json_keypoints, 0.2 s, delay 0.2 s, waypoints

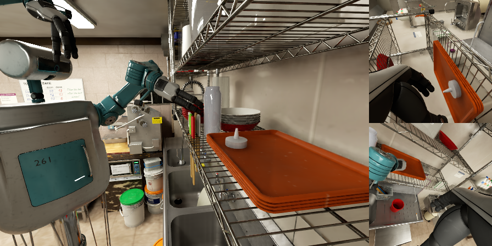R 283 19 1849, 0 0 -100, 100 0 0, 96, tips 15 -12 123, 21 106 124, 4 106 125. L 529 269 1694, 48 68 -56, -84 53 -8, 52, tips 15 -14 125, 21 -80 126, 4 -81 126. Camera 831 -160 1769, -60 76 -23, 79 62 -3
{"right": {"points": [283.2, 18.7, 1969.0, 225.3, 19.0, 1848.9, 341.3, 18.9, 1849.0], "thumb": [15.0, -12.0, 123.1], "index": [21.2, 105.6, 124.3], "middle": [4.0, 106.3, 125.3]}, "left": {"points": [471.5, 188.2, 1760.9, 498.6, 288.3, 1690.7, 559.2, 250.3, 1696.4], "thumb": [15.5, -13.6, 124.8], "index": [20.8, -80.3, 125.6], "middle": [4.3, -80.5, 125.7]}}

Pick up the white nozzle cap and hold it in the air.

{"right": {"points": [283.3, 18.7, 1968.9, 225.3, 19.0, 1848.9, 341.3, 19.0, 1848.9]}, "left": {"points": [529.9, 168.3, 1693.5, 580.5, 272.2, 1650.9, 623.2, 237.1, 1651.8], "thumb": [15.5, -21.0, 124.8], "index": [20.7, -71.0, 125.6], "middle": [4.3, -71.3, 125.6]}}
